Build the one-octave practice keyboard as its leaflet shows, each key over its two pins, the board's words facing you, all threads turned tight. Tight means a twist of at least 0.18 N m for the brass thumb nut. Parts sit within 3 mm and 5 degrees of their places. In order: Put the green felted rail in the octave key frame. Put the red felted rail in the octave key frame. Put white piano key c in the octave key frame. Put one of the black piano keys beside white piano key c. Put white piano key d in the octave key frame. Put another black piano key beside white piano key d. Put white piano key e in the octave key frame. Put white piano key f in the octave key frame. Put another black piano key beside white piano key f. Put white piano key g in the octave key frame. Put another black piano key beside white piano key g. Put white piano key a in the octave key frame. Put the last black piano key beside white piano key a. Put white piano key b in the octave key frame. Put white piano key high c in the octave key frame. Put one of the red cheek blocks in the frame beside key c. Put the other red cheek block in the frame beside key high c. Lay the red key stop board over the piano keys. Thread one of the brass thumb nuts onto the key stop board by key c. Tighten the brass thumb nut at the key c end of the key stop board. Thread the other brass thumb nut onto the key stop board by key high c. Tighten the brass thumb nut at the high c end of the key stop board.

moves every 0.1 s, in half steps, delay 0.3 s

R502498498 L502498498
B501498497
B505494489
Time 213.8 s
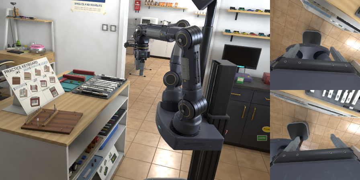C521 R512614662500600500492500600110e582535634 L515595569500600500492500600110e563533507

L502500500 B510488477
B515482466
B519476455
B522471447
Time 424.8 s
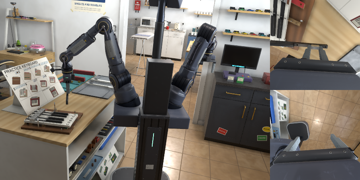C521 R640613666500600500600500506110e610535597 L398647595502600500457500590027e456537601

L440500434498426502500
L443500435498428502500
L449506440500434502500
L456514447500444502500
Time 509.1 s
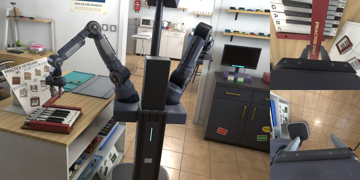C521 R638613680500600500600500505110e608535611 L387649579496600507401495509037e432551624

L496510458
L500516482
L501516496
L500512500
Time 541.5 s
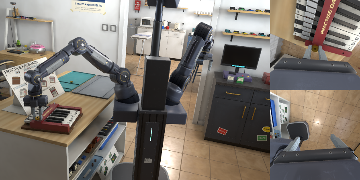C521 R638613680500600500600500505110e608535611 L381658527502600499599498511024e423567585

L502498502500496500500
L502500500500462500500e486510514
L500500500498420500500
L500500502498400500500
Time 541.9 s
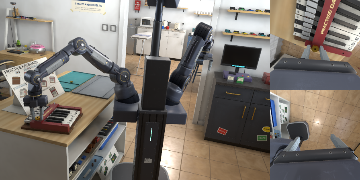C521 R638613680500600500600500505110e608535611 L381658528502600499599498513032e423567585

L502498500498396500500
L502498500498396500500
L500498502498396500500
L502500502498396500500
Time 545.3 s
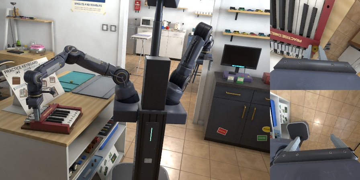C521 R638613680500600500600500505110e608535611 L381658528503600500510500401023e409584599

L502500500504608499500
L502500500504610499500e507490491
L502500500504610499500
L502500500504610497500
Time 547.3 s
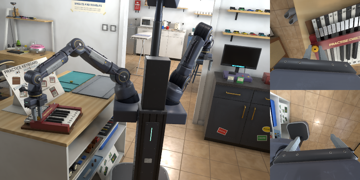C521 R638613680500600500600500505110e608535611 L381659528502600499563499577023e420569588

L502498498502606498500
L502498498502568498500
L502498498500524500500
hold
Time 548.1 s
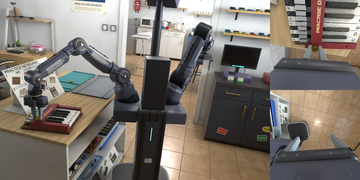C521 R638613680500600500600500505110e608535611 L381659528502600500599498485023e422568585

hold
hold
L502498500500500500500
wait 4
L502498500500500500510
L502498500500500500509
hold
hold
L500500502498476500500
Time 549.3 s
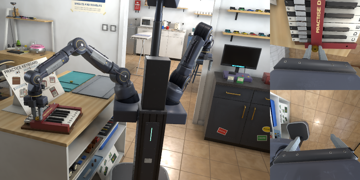C521 R638613680500600500600500505110e608535611 L381659528503600500599498484032e422568585

L500500500498434500500
L500498500498404500500
L500498500498398500500
L500498502496396501500
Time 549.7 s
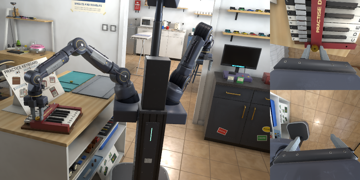C521 R638613680500600500600500505110e608535611 L381659527503600500600498508032e422568586

L502498502496394501500
L502498502498396500500
L502500500498396500500
L500500500498396500500
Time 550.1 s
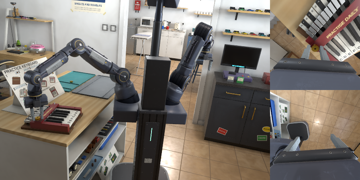C521 R638613680500600500600500505110e608535611 L381658527502600499573499569032e419570589

L500498500498396500500
L500498502498396500500
L502498502498394500500
L502500500496394501500
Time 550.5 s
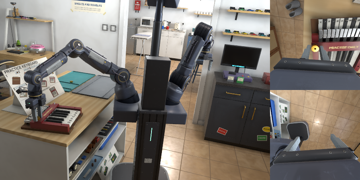C521 R638613680500600500600500505110e608535611 L381658527503600500493500600032e417573591

L502498500496396501500e486516514
L500498502498396500500
L502498500498394500500
L502500500498396500500
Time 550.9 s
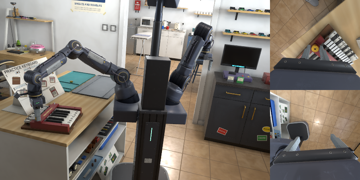C521 R638613680500600500600500505110e608535611 L381659527503600499432502573032e414575594

L502498500498396502500
L500498500496396501500
L502498502496394501500
L500500502498396500500
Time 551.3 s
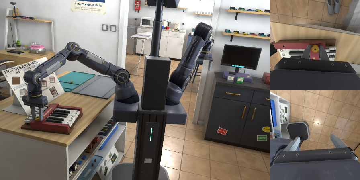C521 R638613680500600500600500505110e608535611 L381658527502600500400502494032e412578595

L502498500498396500500e489520510
L502498500496396501500
L502500502496394501500
L500498500498420502500
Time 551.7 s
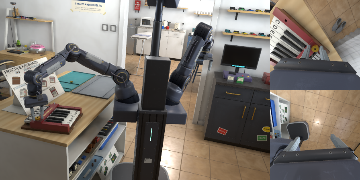C521 R638613680500600500600500505110e608535611 L381658528503600500427502432032e410582597

L500498500500460502500
L502498500500490500500
hold
L502498500500500500468
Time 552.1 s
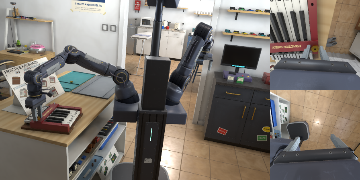C521 R638613680500600500600500505110e608535611 L381658527502600500484500401032e409584599

hold
hold
hold
hold
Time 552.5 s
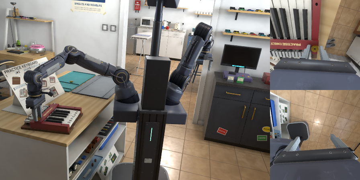C521 R638613680500600500600500505110e608535611 L381658528502600500486500401024e409584599

hold
L500500500500524500500
L500500500500566500500
L500500500502596500500
L502500500502602500500e505490493
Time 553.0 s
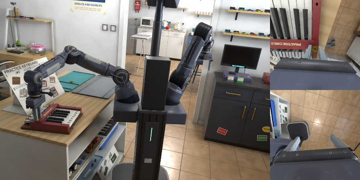C521 R638613680500600500600500505110e608535611 L381658528503600500484500401023e409583598

L502500500504604499500
L502500500504604499500
L502500500504606499500
L502500500504606497500
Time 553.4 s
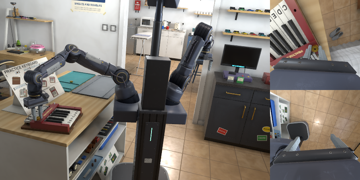C521 R638613680500600500600500505110e608535611 L381658527502600499419501442023e410580597

L502500500504602497500
L502500500502602498500
L502500500502604500500
L502500500504606499500e507492491
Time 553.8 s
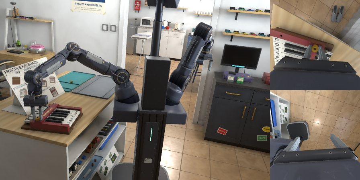C521 R638613680500600500600500505110e608535611 L381658527502600500401502517023e413577595

L502500500502602498500
L502500500502602498500
L502500500502604500500
L504500499502606500500
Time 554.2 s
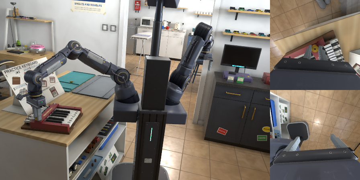C521 R638613680500600500600500505110e608535611 L381658527502600500434502575023e415574593

L504500499504606499500
L504500499504606497500
L504500499502604498500
L504500499502602500500
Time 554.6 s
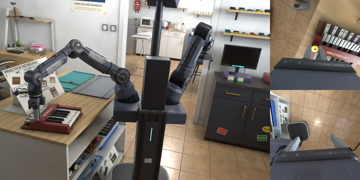C521 R638613680500600500600500505110e608535611 L381658528502600499506501600023e417572591

L504500499504602499500
L504500499504604497500
L502500500504604497500
L502500498504606497500
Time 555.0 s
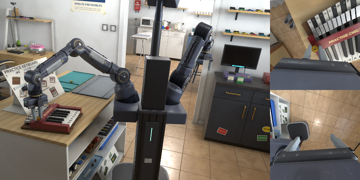C521 R638613680500600500600500505110e608535611 L381658528502600499575499566023e420569588

L502500498502582500500
L502500498500540500500
hold
hold
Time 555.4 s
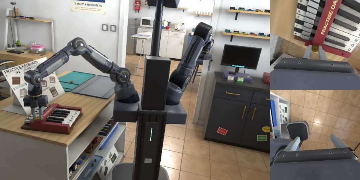C521 R639613680500600500600500505110e608535611 L381659528502600500600498496023e423568585

L502500498500500500510
L502500498500500500509
hold
L500498500500498500500
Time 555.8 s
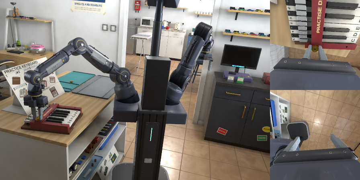C521 R638613680500600500600500505110e608535611 L381659528502600500599498486023e423568585

L500498502500492500500
L500498502498456500500
L502498502498416500500e486510516
L500498502498398500500
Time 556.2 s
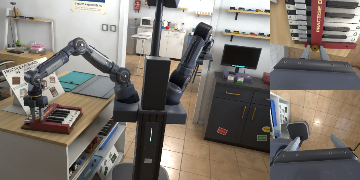C521 R638613680500600500600500505110e608535611 L381659527502600500599498488032e423568585

L500500502498396500500
L500498500498394500500
L502500502498394500500
L502500502496396501500
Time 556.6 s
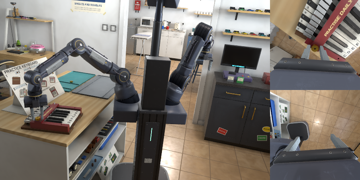C521 R638613680500600500600500505110e608535611 L381659527502600500578498563032e420570588

L502500500496396501500
L500498500498394500500
L500498500498396500500
L502498500498396500500
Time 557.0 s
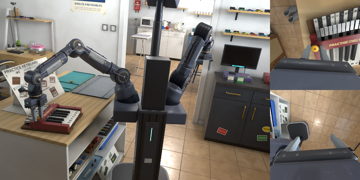C521 R638613680500600500600500505110e608535611 L381659527502600499511500599032e417572591

L502498502498394500500
L502500502498394500500
L500500502498398500500
L500498500496394501500e486518514
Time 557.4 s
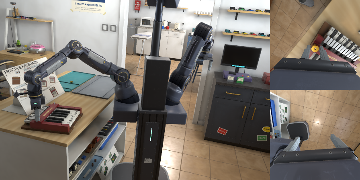C521 R638613680500600500600500505110e608535611 L381658527503600500445502583032e415574593

L502498500496396501500
L502500500498394500500
L502498500498394500500
L500498500498394500500
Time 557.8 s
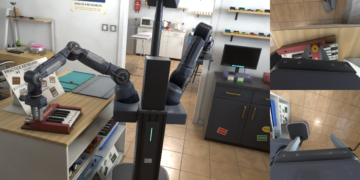C521 R638613680500600500600500505110e608535611 L381659527503600499402503521032e413578595

L502500502496394501500
L502500502496396501500
L500498500496396503500
L500498500498396502500e489520510
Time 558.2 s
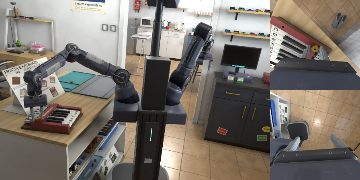C521 R638613680500600500600500505110e608535611 L381659527503600500417502445032e411580597

L502498502498402500500
L502498500498438500500
L502498500500478500500
hold
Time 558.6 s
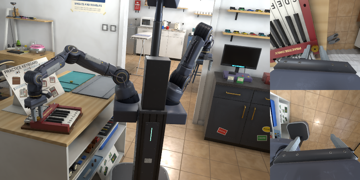C521 R638613680500600500600500505110e608535611 L381659528503600500477500403032e409584599

L500500500500500500468
hold
hold
hold
L502498500
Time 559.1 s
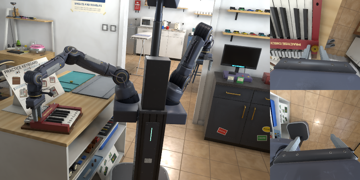C521 R638613680500600500600500505110e608535611 L381659527503600500487500401032e408585599

hold
L502498500500508500500
L502498500500544500500
L502498500502582500500
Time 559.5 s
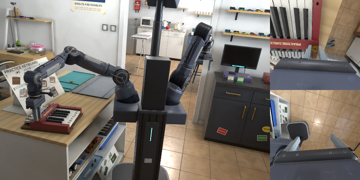C521 R638613680500600500600500505110e608535611 L381659528503600500487500401023e408585599

L502498500502600500500
L502498500504606499500
L502498500504604499500
L502498500504604499500e505492491
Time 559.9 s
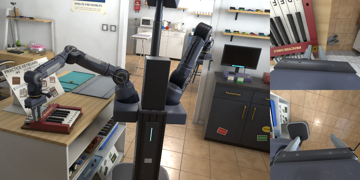C521 R638613680500600500600500505110e608535611 L381659528503600499448501415023e410582598

L502498500504606499500
L502498500504606497500
L502498500502604498500
L502498500502604498500
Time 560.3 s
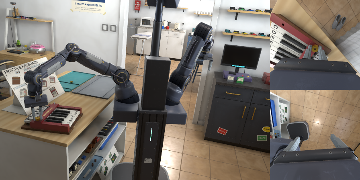C521 R638613680500600500600500505110e608535611 L381659528502600499403502477023e411579596

L502498500504604497500
L502498500504604497500
L502498500502604500500
L502498500502604500500
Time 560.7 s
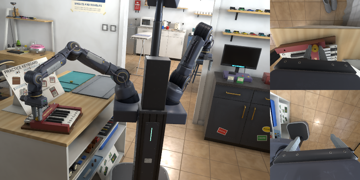C521 R638613680500600500600500505110e608535611 L381659528502600499415502552023e414576594

L502498500504606499500
L502498500504606499500
L502498500502606500500
L502498500502606500500
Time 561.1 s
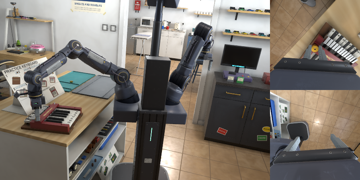C521 R638613680500600500600500505110e608535611 L381659528503600499486501599023e416573591

L502498500504604499500e507494489
L502498500504602499500
L502498500504604497500
L502498500504604497500
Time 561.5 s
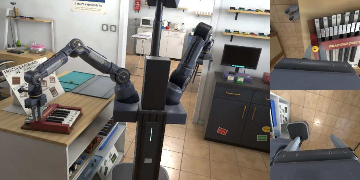C521 R638613680500600500600500505110e608535611 L381659528502600499553500585023e419570589

L502498500504606499500
L502498500502600500500
L502498500502564500500
hold
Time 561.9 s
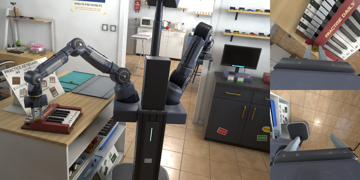C521 R638613680500600500600500505110e608535611 L381659528502600499597498523023e421568586

hold
hold
L502498500500500498510
L502498500500500498509
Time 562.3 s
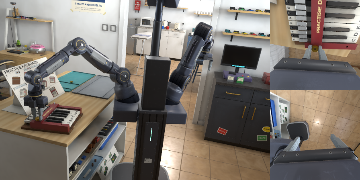C521 R638613680500600500600500505110e608535611 L381659528502600500599498486023e422568585

hold
hold
hold
hold
L500500502500476500500
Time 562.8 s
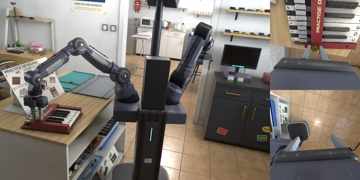C521 R638613680500600500600500505110e608535611 L381659527503600499599497486033e422568585

L500500502498434500500
L502498500498406500500
L502498502498398502500
L500498500496398501500
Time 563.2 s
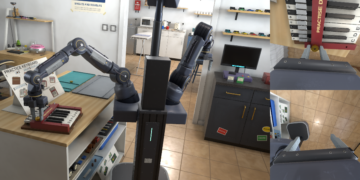C521 R638613680500600500600500505110e608535611 L381659527503600500600497500032e421569586

L500498500496396501500
L500498502498396500500
L502500502498396500500
L502500500498396500500
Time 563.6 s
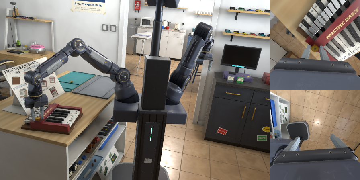C521 R638613680500600500600500505110e608535611 L381659527502600499565499576032e419570589

L502498500498396500500e486516514
L500498500498394500500
L500498502498396500500
L502498500496396501500
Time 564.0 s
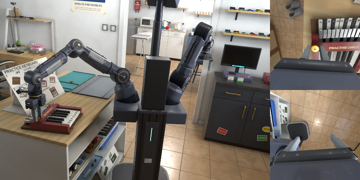C521 R638613680500600500600500505110e608535611 L382659527503600500502500600032e416573591

L502498502496394501500
L502498502498396500500
L502498500498396500500
L502500498498398500500
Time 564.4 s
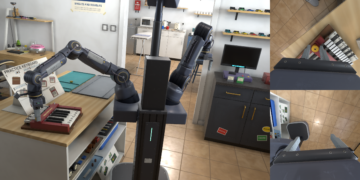C521 R638613680500600500600500505110e608535611 L381659527503600499424502565032e414575594

L500500500498396500500
L500498502496394501500e488518514
L502498502496394501500
L502498502498394502500
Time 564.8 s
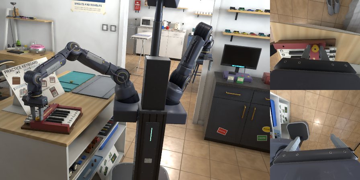C521 R638613680500600500600500505110e608535611 L382659527503600500400503503032e412578595

L502498500498396502500
L502500500498394500500
L500500500498398500500
L500498500498420500500
